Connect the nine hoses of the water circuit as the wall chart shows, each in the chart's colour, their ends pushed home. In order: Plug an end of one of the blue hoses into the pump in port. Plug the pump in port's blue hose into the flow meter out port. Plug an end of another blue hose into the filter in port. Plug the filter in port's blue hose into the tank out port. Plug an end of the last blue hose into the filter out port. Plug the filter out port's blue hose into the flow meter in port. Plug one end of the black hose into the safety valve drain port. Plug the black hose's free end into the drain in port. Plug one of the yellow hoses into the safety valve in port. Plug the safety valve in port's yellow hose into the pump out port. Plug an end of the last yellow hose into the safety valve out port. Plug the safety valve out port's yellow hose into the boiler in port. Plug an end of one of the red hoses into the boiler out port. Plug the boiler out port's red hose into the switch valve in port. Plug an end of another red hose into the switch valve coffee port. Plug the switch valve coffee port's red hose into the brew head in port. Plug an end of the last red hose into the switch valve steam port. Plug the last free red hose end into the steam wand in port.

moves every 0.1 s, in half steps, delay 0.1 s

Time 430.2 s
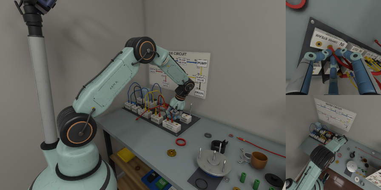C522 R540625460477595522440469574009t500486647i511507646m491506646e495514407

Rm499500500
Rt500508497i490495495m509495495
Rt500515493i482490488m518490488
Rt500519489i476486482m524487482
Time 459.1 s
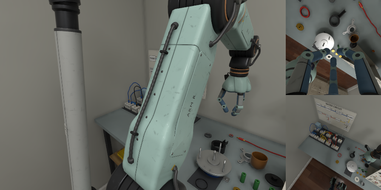C522 R586577387500600501581500441021t500482647i516510647m484509646e527488328

hold
hold
R512508507500504500500
R529520515500512500500
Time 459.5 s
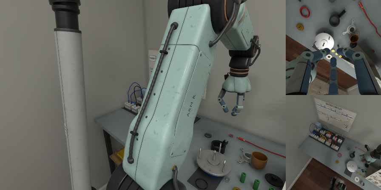C522 R587577387500600501581500441021t500482647i516510647m484509646e527488328

R554536529500520500500
R574550539501526498500
R584558544502532497500
R588560547504534495500
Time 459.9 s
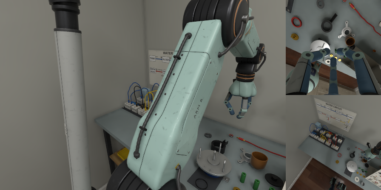C522 R599586394500600500570500429021t500482647i516510647m484509646e536495335

R588562547505534494500
R586564546508532493500
R580570541508530493500
R572574538506530495500
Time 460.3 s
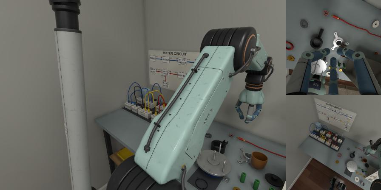C522 R618599403503600503551501414021t500482647i516510647m484509646e550511345

R562580535505530496500
R557586531505528496500
R551584529506526495500
R548578526506524495500
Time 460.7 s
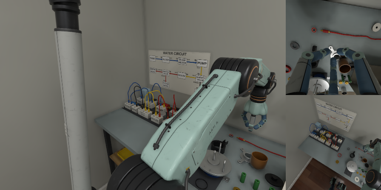C522 R631617410506600505531503405021t500482647i516510647m484509646e561530352

R535556520506518495500
R523536513505512496500
R512516507
hold
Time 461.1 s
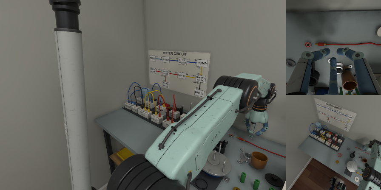C522 R637628414509599508520506402021t500482647i516510647m484509646e566545355

R500500500
hold
R500502500
R506514499
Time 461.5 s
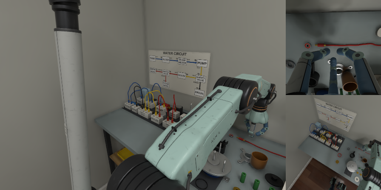C522 R638628414509599508520506402021t500482647i516510647m484509646e566545355

R512530497500502500500
R516546495
R516552495500502500500
R512548497
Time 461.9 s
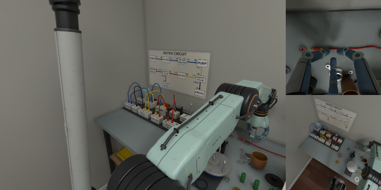C522 R640636413509599508519506402021t500482647i516510647m484509646e568551355

R506540499501502498500
R503530500
R500520500
R500510500
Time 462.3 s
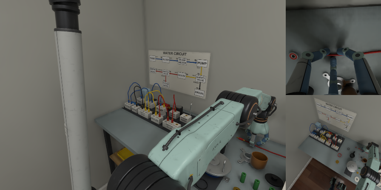C522 R641644413510599508518506402021t500482647i516510647m484509646e569558356

hold
hold
Rt500505500i496497500m502499502
Rm502499501
Rt500505500i496497500m502499501
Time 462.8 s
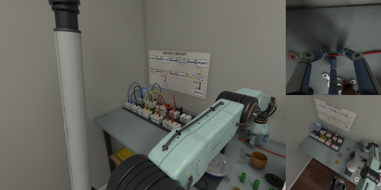C522 R641644412510599508518506402017t500484647i515509647m486508646e569558356

Rt500505500i495497500m503498501
Rt500505500i495497500
Rt500506500i495497500m502499501
Rt500507499i494497499m503498500
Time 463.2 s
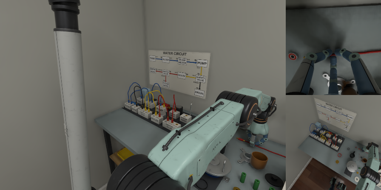C522 R641644413510599508518506402008t500488648i510506648m490506646e569558356

Rt500507499i493496499m504498500
Rt500503499i493496499m504497500
Ri494497499m500499500
Rt500512494i486492491m511493493
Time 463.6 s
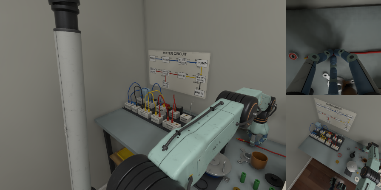C522 R641643412510599508518506402005t500490648i508505649m489506648e569558356

Rt500521489i477487483m521488486
R499506502t500525484i471483475m528484478
R500488500i473485477m527485479
R500466500i474485478m527484480
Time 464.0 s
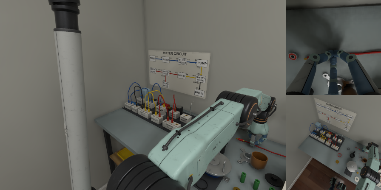C522 R641644413510599508518506402000t500494647i505503647m490506646e569558356

R500444500t500522486
R500436500t500520488i477486481m524486483
R498446499t500514493i484490489m517490490
R500460500t500511494i487492491m513492492
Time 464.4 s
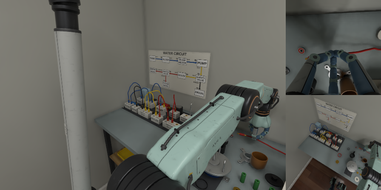C522 R642632413510599508518506402000t500494647i505503647m490506646e568552355

R500480500
Rm514492492
hold
hold
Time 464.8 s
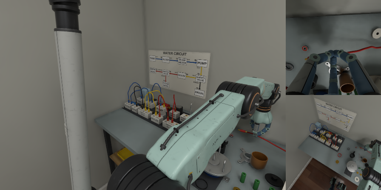C522 R642628413510599508518506402000t500494647i505503647m490506647e568549355

R492502501498498499500t500511494
R485502503t500505496i492495494m509494495
R484502505500498500500t500495499i503501498m501499498
R485502503499498502500t500489500i510506500m495503500
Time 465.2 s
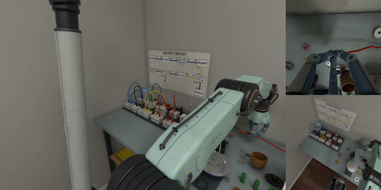C522 R639629413510599508519505402000t500493647i505503647m490506647e567547355

Rt500488500i511507500m494504500
R497500500t500490500m495505500
Rt500496500m497502500
Ri501501500
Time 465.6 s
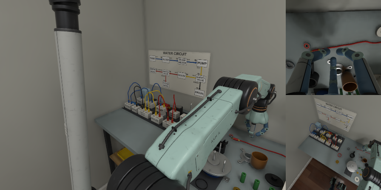C522 R638629413510599507519505402021t500481646i516509646m484509646e566546355

R500502500500502500500t500501500
R496506502502516501500
R492514504502536504500
R489522504501558508500
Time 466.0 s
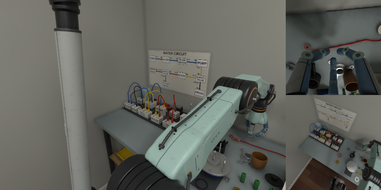C522 R637629414509599507511506401021t500481647i516510646m484509646e566546356

R488528506501574511500
R485530506501580511500
R485532506500574507500
R488538506499554504500
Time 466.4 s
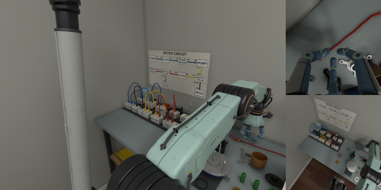C522 R634636415504600504458505410021t500481646i516510646m484509646e566552357

R494540505500530503500
R499536502
R500526500500504500500
R500514500
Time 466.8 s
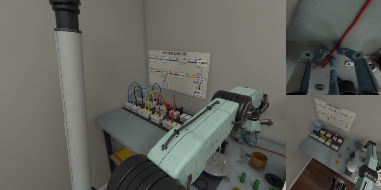C522 R633644415503600503440504420021t500481646i516510646m484509646e567559359

hold
hold
Rt500505500i497498501m503498501
hold
Rt500505500i496498500
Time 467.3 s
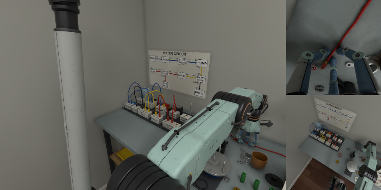C522 R633644415503600502440504420018t500484647i515509647m485509646e567559359

Rt500505500i495497500m504498500
Rt500505500m504498500
Rt500505500i496497500m504498500
Rt500506500i495497500m504497500
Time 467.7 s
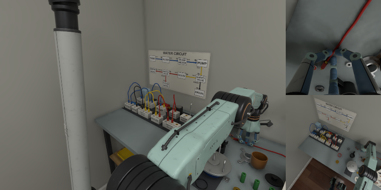C522 R633644415503600502440504420010t500488647i512507647m488507647e567559359

Rt500507499i494496499m505497499
R500508500t500502499m506496499
Ri497498498m507496499
Rt500509496i491494495m508495496
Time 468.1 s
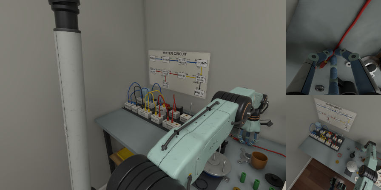C522 R633643415503600502440504420008t500489649i511507648m489506648e567559359

Rt500519491i481489488m517490489
Rt500526485i474484480m524485480
Rt500526484i473483478m525484479
R501496498
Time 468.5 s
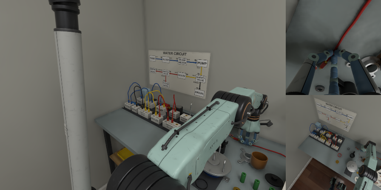C522 R633644416504600503440504420003t500491648i508506647m493506647e567559359

R500478497
R500454500
R500438500
R500440500
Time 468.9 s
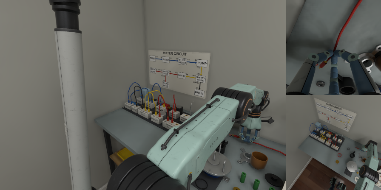C522 R633637415503600503440504420002t500491648i507506647m493507647e566556358

R500452500
R500470500i475484479
R500488500
hold
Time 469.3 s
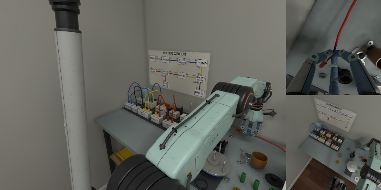C522 R633628415503600503440504420002t500491648i507506647m493507647e566551358

hold
hold
R496488502506500505500
R492470507514500508500
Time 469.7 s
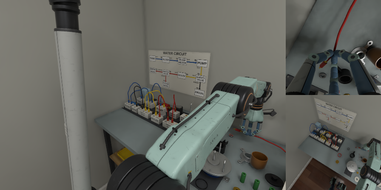C522 R633628416503600503440504420002t500491648i507506647m493507647e566551358

R491444508526502512500
R487424510533504516500
R482410514535508520500
R478410516531510522500
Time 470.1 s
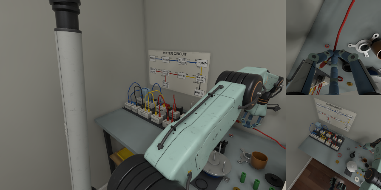C522 R630615418494597523437514423002t500491648i507506647m493507647e566540353

R477408517530510523500
R475406519527508523500
R474406518525508524500
R475408516525506524500
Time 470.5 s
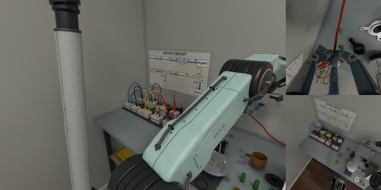C522 R625594423481588544429518432002t500492647i507506647m493507647e565531347

R476408512526506522500
R476408509525504519500
R474406505525502519500
R474410498523502520500
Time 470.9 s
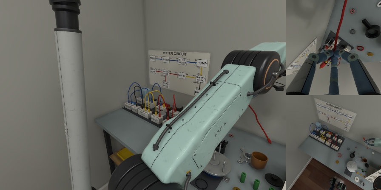C522 R619573426470574560424519438002t500492647i507506647m494507647e564524343

R470412490518498519500
R467414480515494519500
R465416470514490518500
R462422461509488517500
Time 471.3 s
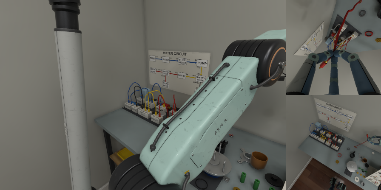C522 R612553423459561568422517439002t500492647i507506647m494507647e562518338

R459434448503486515500
R459444438500484513500
R457448432497484510500
R456452426494486511500
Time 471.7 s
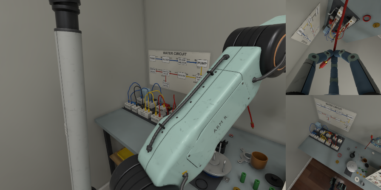C522 R603539411447554565428511432002t500492647i507506647m494507647e559511332

R454462422494488511500
R454470419496490509500
R452478418495494506500
R453482414495498504500
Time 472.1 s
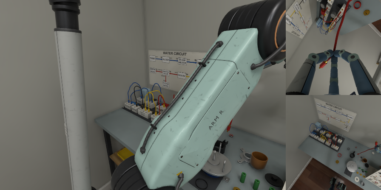C522 R593531394439552560432504427002t500492647i507506647m494507647e552501325

R454486415
R458490423497500500500
R467492442
R478494463
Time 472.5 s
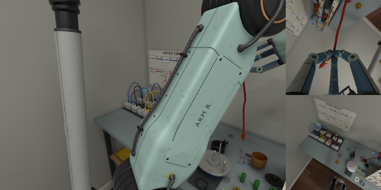C522 R583527377439552559432502427002t500492647i507506647m494507647e539490316

R491498483
R499500494498500499500
hold
hold
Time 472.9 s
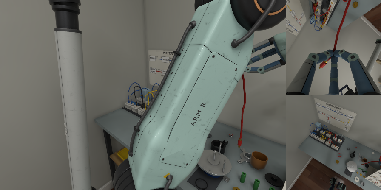C522 R581527374439553559432502427002t500492647i507506647m494507647e535488314

hold
hold
hold
hold
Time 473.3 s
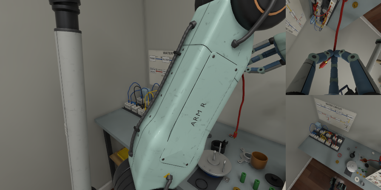C522 R582527374439553559432502427002t500492647i507506646m494507647e535488314

hold
hold
hold
hold
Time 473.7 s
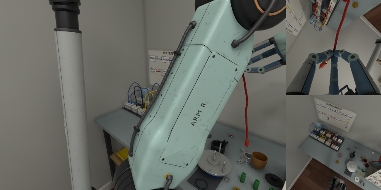C522 R582527374439553559432502427002t500492647i507506647m494507647e535488314

hold
hold
hold
hold
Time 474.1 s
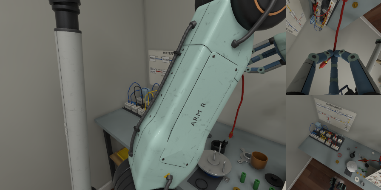C522 R582527374439553559432502427002t500492647i507506646m494507647e535488314

hold
hold
hold
hold
